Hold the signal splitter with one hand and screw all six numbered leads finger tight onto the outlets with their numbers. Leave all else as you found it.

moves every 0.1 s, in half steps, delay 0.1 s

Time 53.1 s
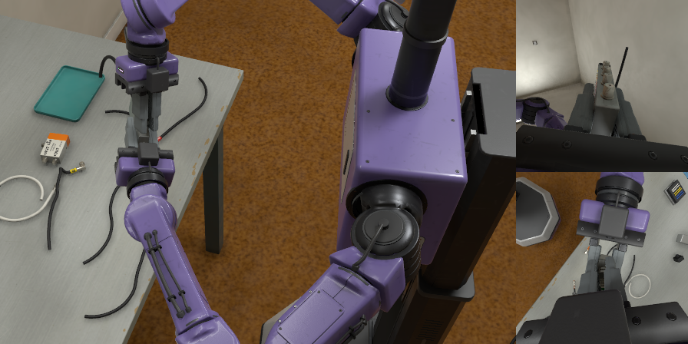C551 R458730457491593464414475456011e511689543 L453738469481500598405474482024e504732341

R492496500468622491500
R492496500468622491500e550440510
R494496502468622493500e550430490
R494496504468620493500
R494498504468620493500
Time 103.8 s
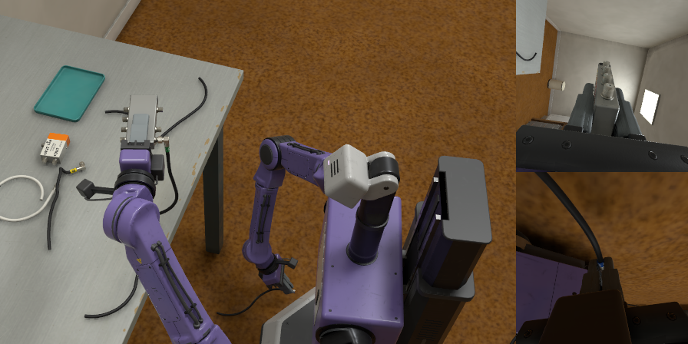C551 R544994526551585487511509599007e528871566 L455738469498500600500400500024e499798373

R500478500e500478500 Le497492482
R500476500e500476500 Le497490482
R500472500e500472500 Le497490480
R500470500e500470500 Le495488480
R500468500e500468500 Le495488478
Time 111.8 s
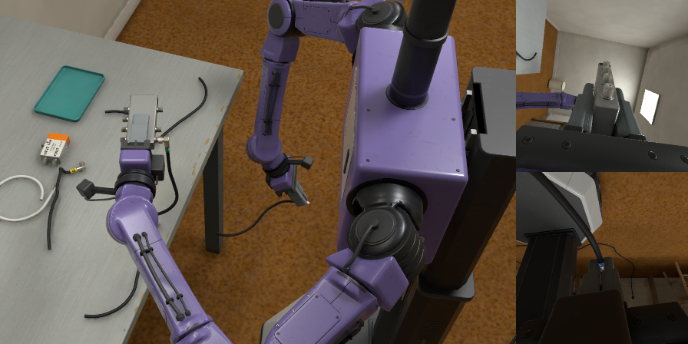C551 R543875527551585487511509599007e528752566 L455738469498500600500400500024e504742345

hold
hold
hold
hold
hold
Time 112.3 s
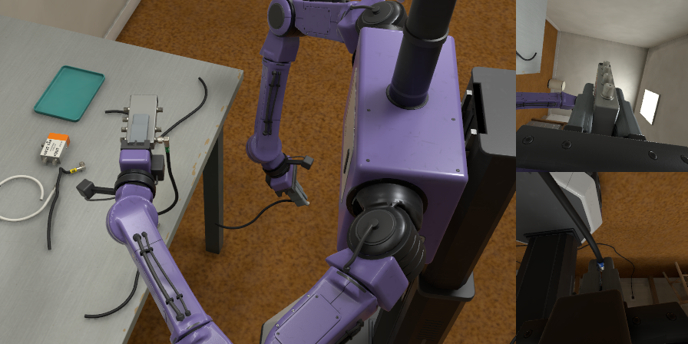C551 R543875527551585487511509599007e528752566 L455738469498500600500400500024e504742345

hold
hold
hold
hold
hold
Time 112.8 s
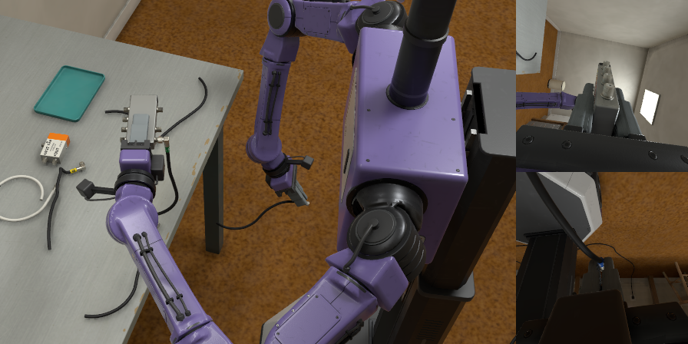C551 R543875527551585487511509599007e528752566 L455738469498500600500400500024e504742345

hold
hold
hold
hold
hold
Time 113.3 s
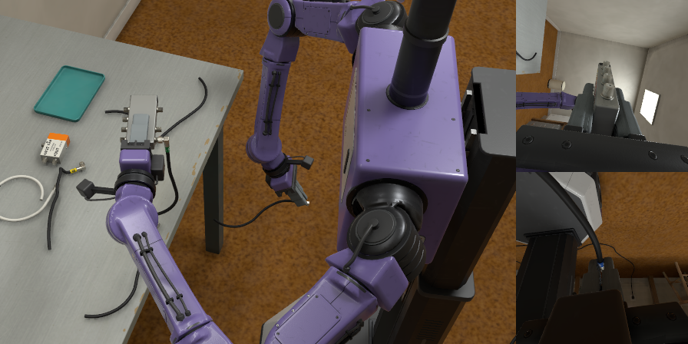C551 R543875527551585487511509599007e528752566 L455738469498500600500400500024e504742345

hold
hold
hold
hold
hold
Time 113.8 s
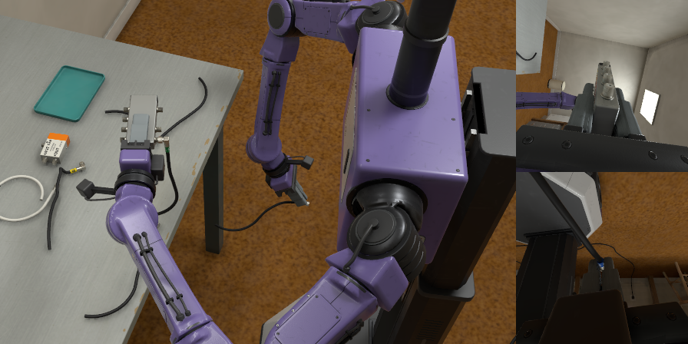C551 R543875527551585487511509599007e528752566 L455738469498500600500400500024e504742345

hold
hold
hold
hold
hold
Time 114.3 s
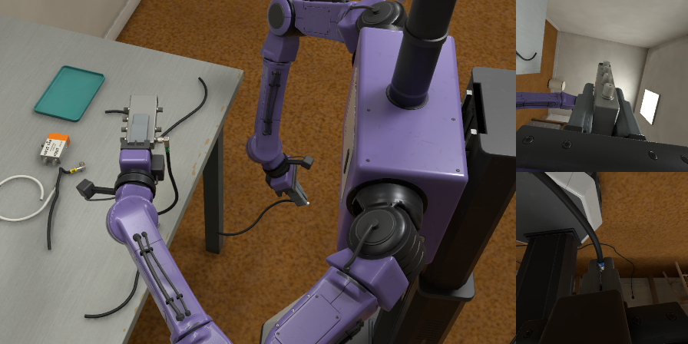C551 R543875527551585487511509599007e528752566 L455738469498500600500400500024e504742345

hold
hold
hold
hold
hold
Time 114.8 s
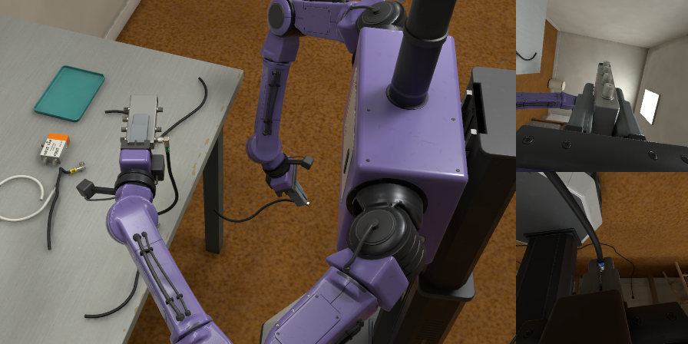C551 R543875527551585487511509599007e528752566 L455738469498500600500400500024e504742345

hold
hold
hold
hold
hold
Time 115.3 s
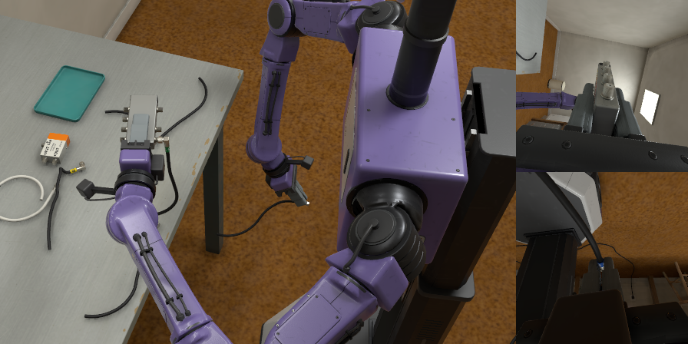C551 R543875527551585487511509599007e528752566 L455738469498500600500400500024e504742345

hold
hold
hold
hold
hold
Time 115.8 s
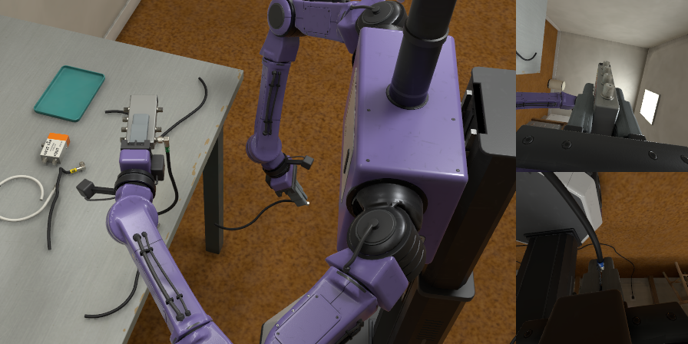C551 R543875527551585487511509599007e528752566 L455738469498500600500400500024e504742345

hold
hold
hold
hold
hold
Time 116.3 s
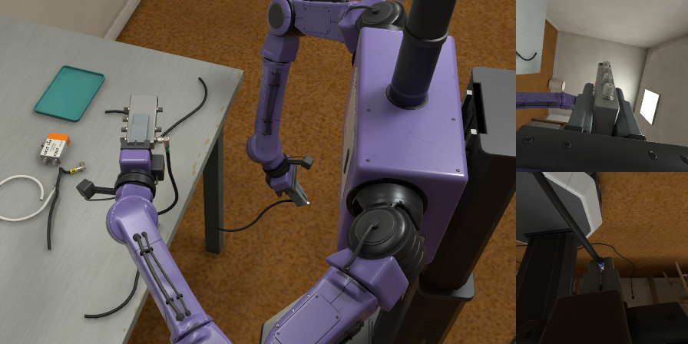C551 R543875527551585487511509599007e528752566 L455738469498500600500400500024e504742345

hold
hold
hold
hold
hold
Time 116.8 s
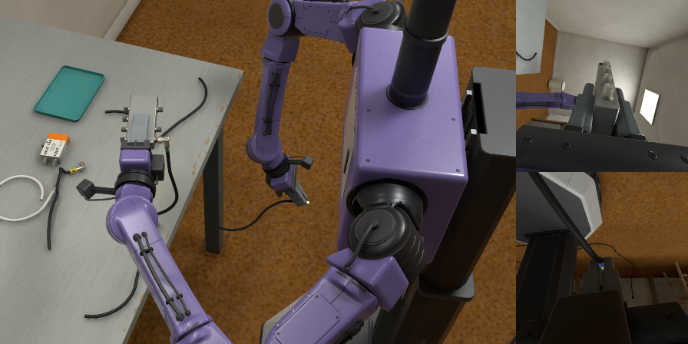C551 R543875527551585487511509599007e528752566 L455738469498500600500400500024e504742345

hold
hold
hold
hold
hold
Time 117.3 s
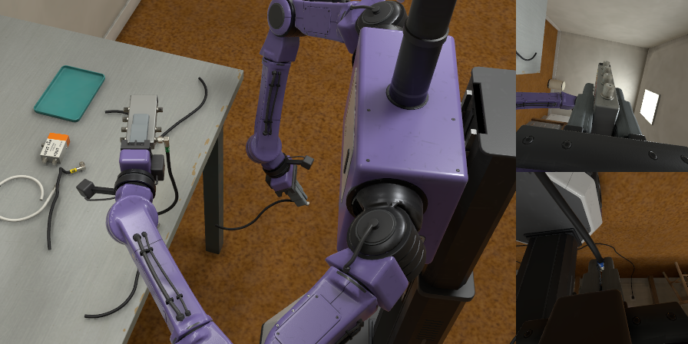C551 R543875527551585487511509599007e528752566 L455738469498500600500400500024e504742345

hold
hold
hold
hold
hold
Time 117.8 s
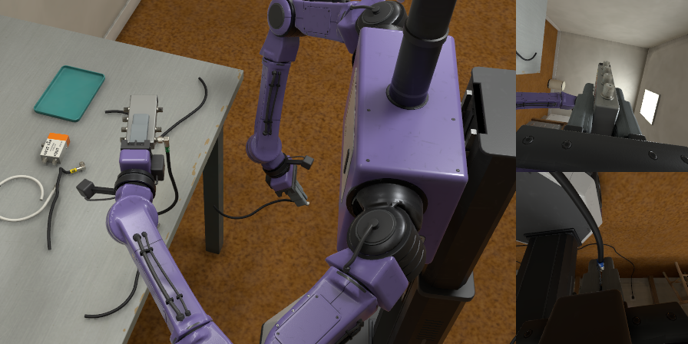C551 R543875527551585487511509599007e528752566 L455738469498500600500400500024e504742345

hold
hold
hold
hold
hold
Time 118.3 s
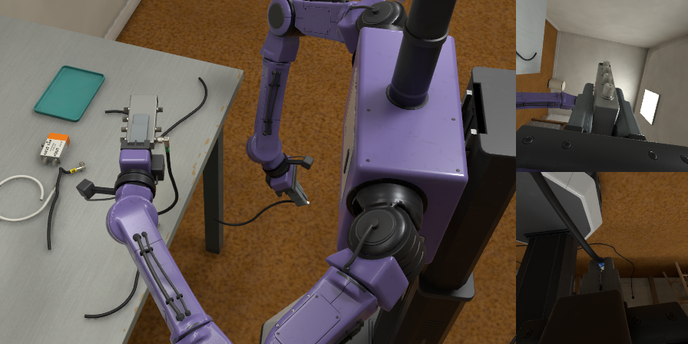C551 R543875527551585487511509599007e528752566 L455738469498500600500400500024e504742345

hold
hold
hold
hold
hold
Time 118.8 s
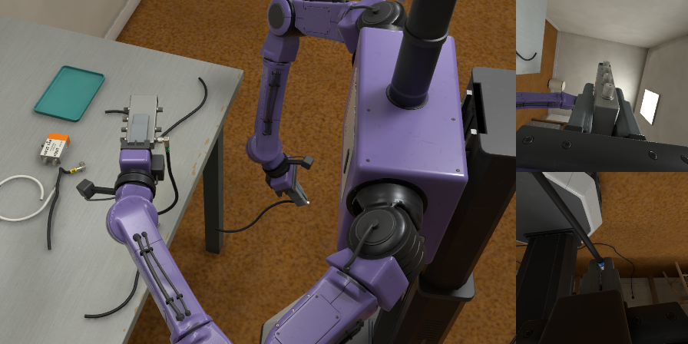C551 R543875527551585487511509599007e528752566 L455738469498500600500400500024e504742345

hold
hold
hold
hold
hold
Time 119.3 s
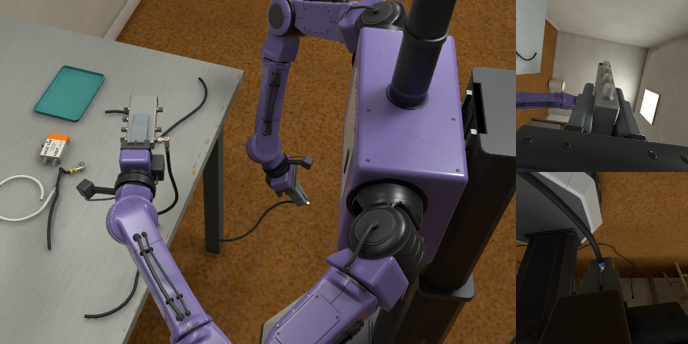C551 R543875527551585487511509599007e528752566 L455738469498500600500400500024e504742345

hold
hold
hold
hold
hold
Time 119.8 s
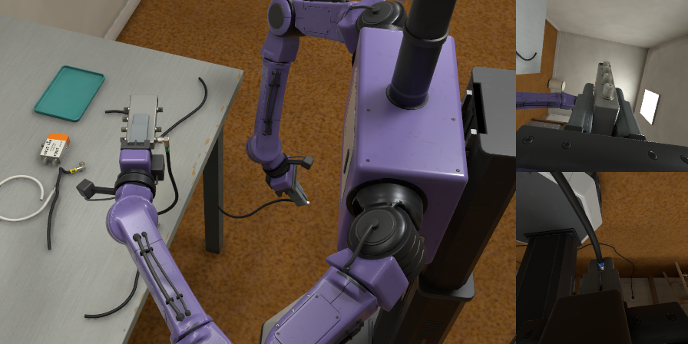C551 R543875527551585487511509599007e528752566 L455738469498500600500400500024e504742345

hold
hold
hold
hold
hold
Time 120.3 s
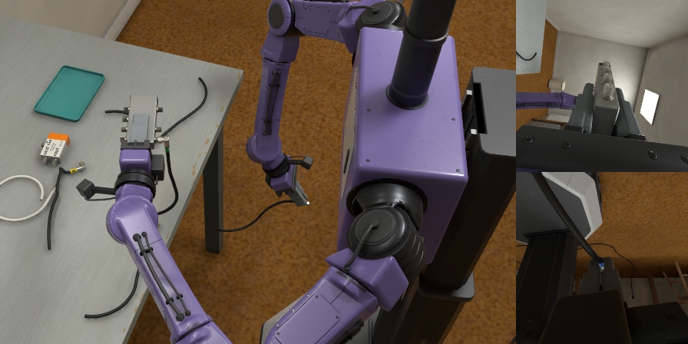C551 R543875527551585487511509599007e528752566 L455738469498500600500400500024e504742345

hold
hold
hold
hold
hold
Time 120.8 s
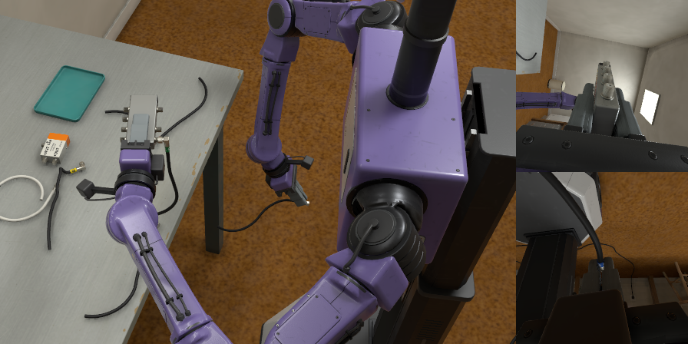C551 R543875527551585487511509599007e528752566 L455738469498500600500400500024e504742345

hold
hold
R494496502498492504500
R488492505498480510500
R474484509497460518500
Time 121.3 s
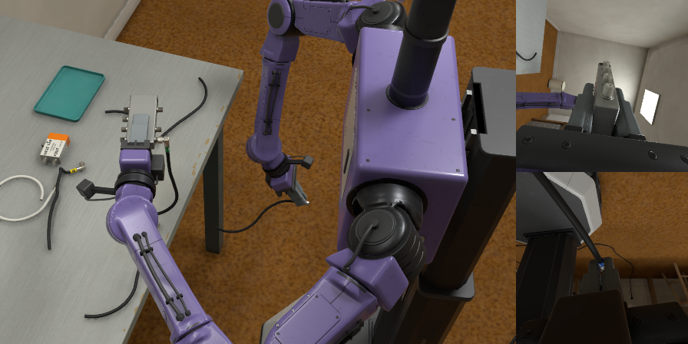C551 R543875527550585488508509599007e528752566 L455738469498500600500400500024e504742345

R464476512495442524500e480468501
R457470516497430526500e478466499
R453468518499424524500
R449468518501420522500 L500498500502496492500
R449466518505418520500e471466489 L498498500503492482500e506508496
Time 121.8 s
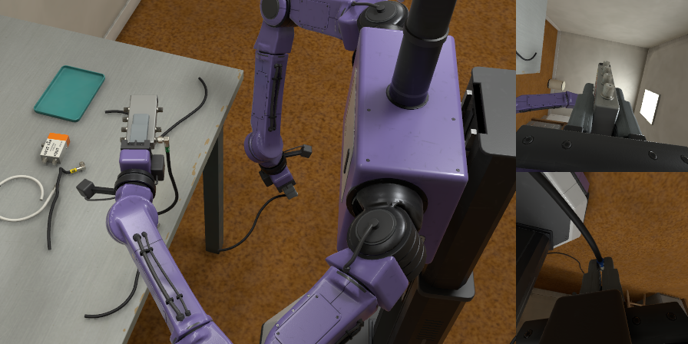C551 R535870530536593506461510592007e524745566 L455738469498500600500400500024e504742345

R449456518505420516500 L496498498504484464500
R451442518505424514500 L494498498506478452500
R455420520500432510500 L494498498506478450500
R457398520498440508500e511412532 L496500498506482456500
R459380522494448504500e532402543 L498500500503488470500
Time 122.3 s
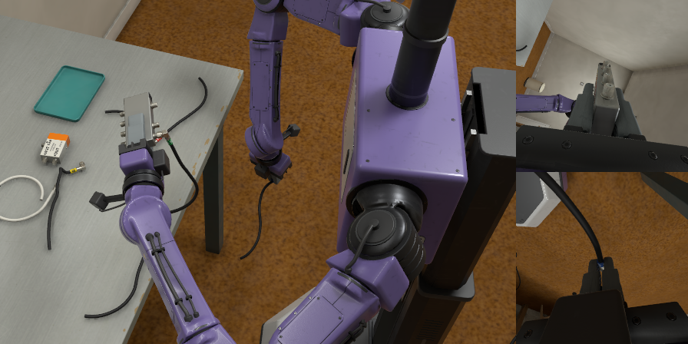C551 R524857534517596522417501555007e519735565 L454738469485499599471404495024e506741343

R459372520492452502500e552396550 L500498500501494484500e500486496
R459368520492454502500e568398551
R459368518494454502500
R454368510496456502500
R450372500496460502500e563418519
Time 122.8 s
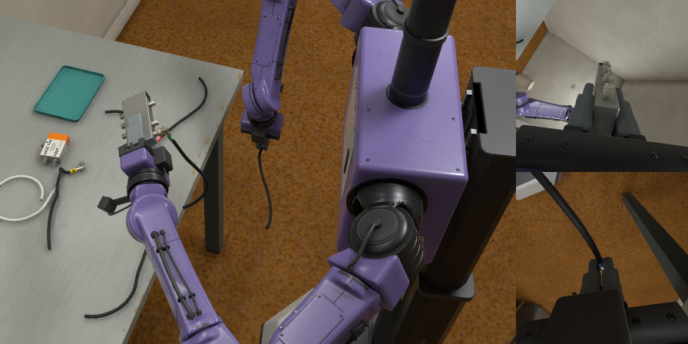C551 R514829538505598521402500521007e531713576 L454738469481500598462408493024e506738342

R442374491498464500500e548430508
R435376485500466500500e534436496
R431378481500468498500e522440489
R429378479500470498500e515442483
R429378477500470498500e511446481
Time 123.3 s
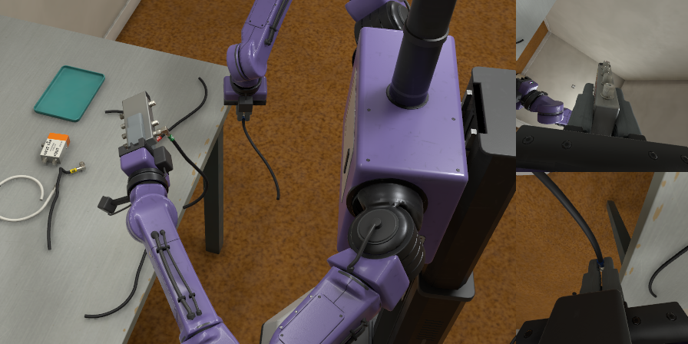C551 R501801536498598520400499494007e541697578 L454738469481500598462408493024e506738342

R429378475500470500500e507450480
R431378473500470500500e503452478
R435378469500470500500e501454474
R446380456500470500500e497452468
R457382442500470500500e492452464
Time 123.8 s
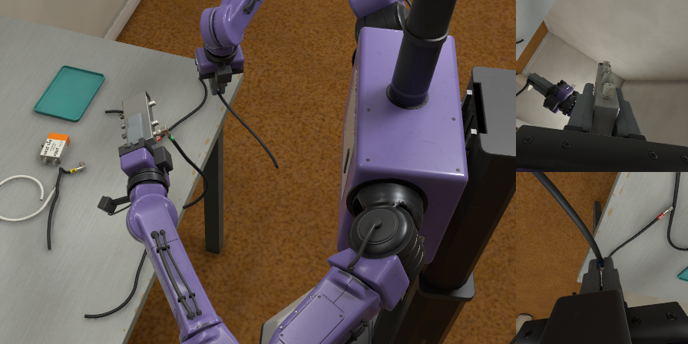C551 R486775530494598520404500471007e543686573 L454738469481500598462408493024e506738342

R469384427500468500500
R476386419500468500500
R480388415500466500500
R482388413500466500500
R482390415500466500500e488460450
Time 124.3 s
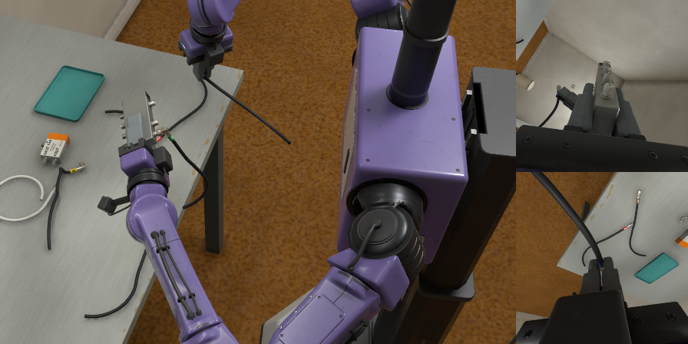C551 R479749514489598519414500449007e541674564 L454738469481500598462408493024e506738342

R482394415500464500500e486466451
R482410415498456498500e478478457 L500500500
R482428413498446498500e472488461
R480452413498434498500e463502470
R480468413498424498500e455514476
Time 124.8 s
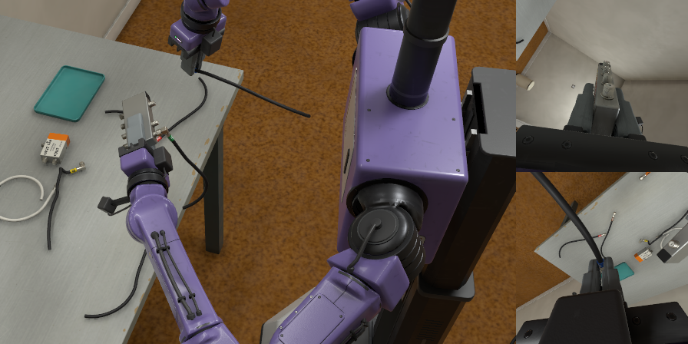C551 R475729495484598514436501423007e538667553 L454738469481500598462408493024e506738342

R480478411496418498500 L500498500
R480484411496416500500
R480486415496418502500
R482486421498424504500
R487488437498438504500
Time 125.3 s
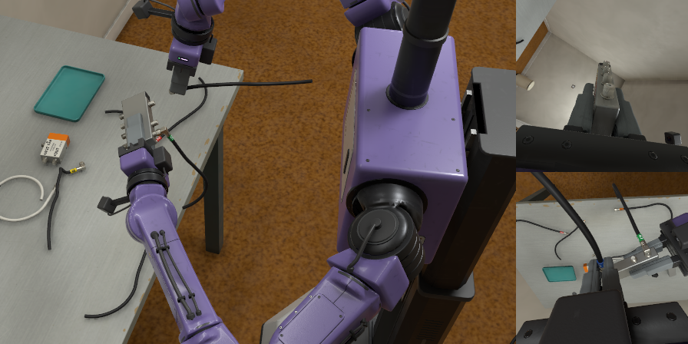C551 R471724476480598501492500400007e527671547 L453738469481500598462408493024e506738342

R490492454498456504500
R495496474498476504500
hold
hold
R500500502500500500500
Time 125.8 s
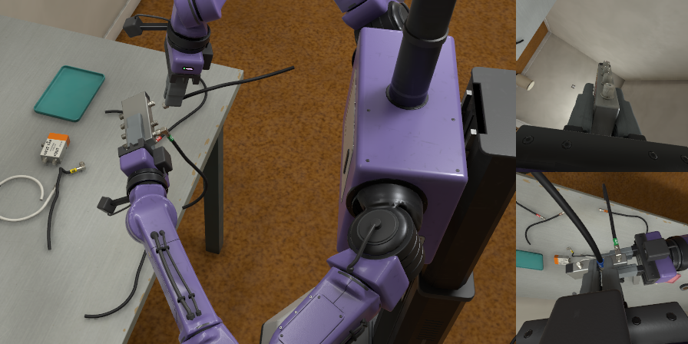C551 R470723468478597495518499402007e522674544 L453738469481500598462408493024e506738342

hold
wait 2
R502500500
hold
hold
R500516500
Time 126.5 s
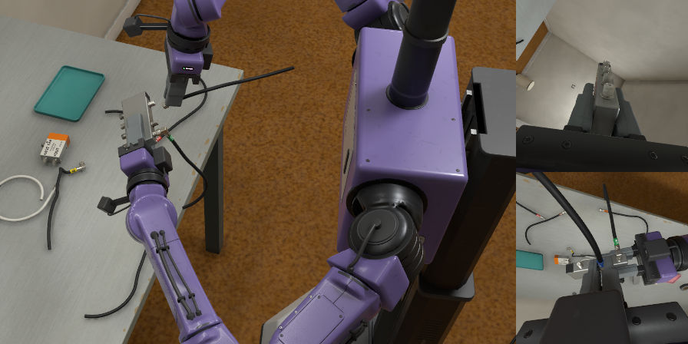C551 R470723468478597495518499402007e522674544 L453738469481500598462408493024e506738342

R500530500e488514505
R500544500e484520507
R500542500
R500530500
hold
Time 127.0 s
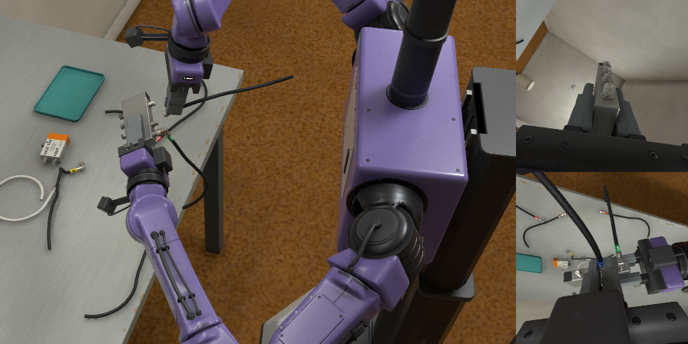C551 R469729468478597495518499402007e520676545 L453738469481500598462408493024e506738342

hold
R502500500
hold
hold
hold
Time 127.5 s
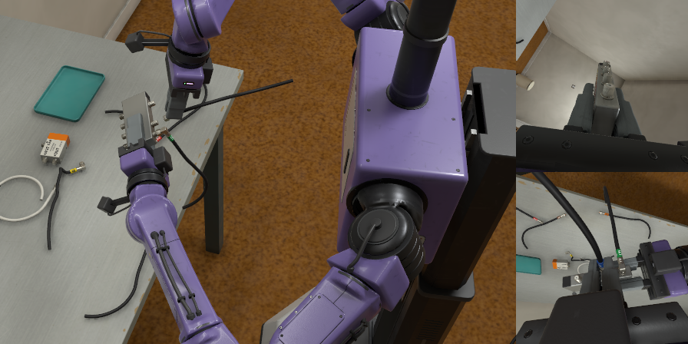C551 R469731468478597495518499402007e520677545 L453738469481500598462408493024e506738342

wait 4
R500500500
hold
R496504496502496502500
R492506494502494504500
R488508493
R486506495
R486506497
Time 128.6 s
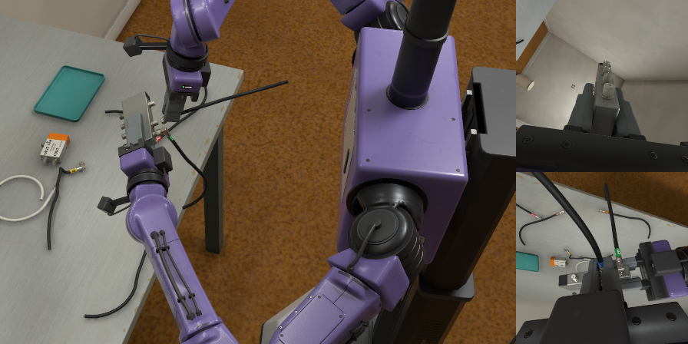C551 R468732467477597496520501402007e519677544 L453738469481500598462408493024e506738342

R488506499
hold
hold
R496502500
hold
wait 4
